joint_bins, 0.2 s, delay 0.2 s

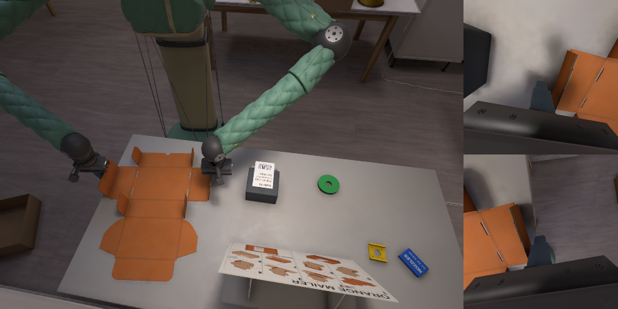R joints 72 44 -104 100 -110 66 -119, 715 -213 42, 0 0 -100, 1 -100 0, 0. L joints 72 48 -104 101 71 -65 59, 711 258 43, 0 0 -100, 1 -100 0, 0. Torso joints 874. Base. Camera 1218 360 959, -57 -5 -82, -5 100 -3

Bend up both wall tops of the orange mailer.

123 123 127 121 125 124 128 3 124 121 125 122 125 133 131 0 129 128 128 128
